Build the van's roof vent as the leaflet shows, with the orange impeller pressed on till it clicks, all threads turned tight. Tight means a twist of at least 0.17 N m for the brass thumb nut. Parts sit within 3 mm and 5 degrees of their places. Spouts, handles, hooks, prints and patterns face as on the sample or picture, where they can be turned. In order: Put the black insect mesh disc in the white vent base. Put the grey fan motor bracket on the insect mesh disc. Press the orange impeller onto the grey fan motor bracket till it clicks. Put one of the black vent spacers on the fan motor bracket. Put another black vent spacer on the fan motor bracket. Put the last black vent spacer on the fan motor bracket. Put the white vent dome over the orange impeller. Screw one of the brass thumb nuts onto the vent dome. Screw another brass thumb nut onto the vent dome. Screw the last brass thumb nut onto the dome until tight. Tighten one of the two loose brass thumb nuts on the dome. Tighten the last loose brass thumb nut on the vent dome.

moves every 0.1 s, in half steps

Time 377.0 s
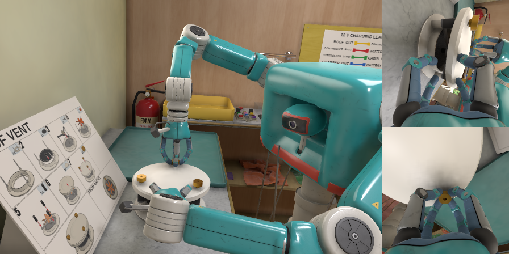C517 R494585452499600499494501600017t500484623i515500623m500515623r484500623e504501517 L495593404499543590429436529052t500537623i528500622m500472622r460500623e567573351

R500500497500608500500 Lt500494499i498500499m500503499r510500498
R500500497499608499500e509478483 Lt500493499i496500499m500504499r511500498
R499500496499608499500
R499500496500608497500
R499500499500608497500
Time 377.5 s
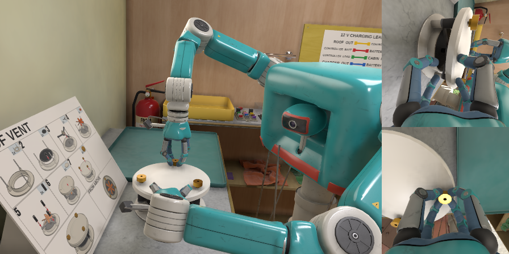C517 R494585452499600499586501551017t500484623i515500623m500515623r484500623e506496513 L495593404499543590429436529048t500536623i526500621m500474621r461500623e567573351

R499500499500602500500
R499500499500566500500 Lt500494499i501500500r509500499
Lt500495500i502500501m500498501r508500500
Lt500496500i503500501m500497501r506500500
Li504500501m500496501
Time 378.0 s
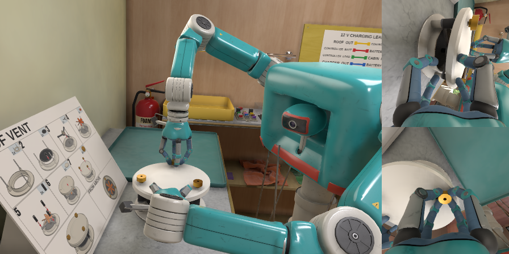C517 R494585452499600499599501515017t500484623i515500623m500514623r484500623e507493512 L495593404499543590429436529050t500536623i527500622m500473622r461500623e568573351

R499500499500506500500 Lt500497500i504500501m500496501r504500500
R499500499500538500500
R499500499500572500500 Lt500495499i499500500m500501500r507500499
R499500499500590500500 Lt500494499i496500499m500504499r509500499
R499500499500594500500e515478478 Lt500493498i495500498m500505498r511500498
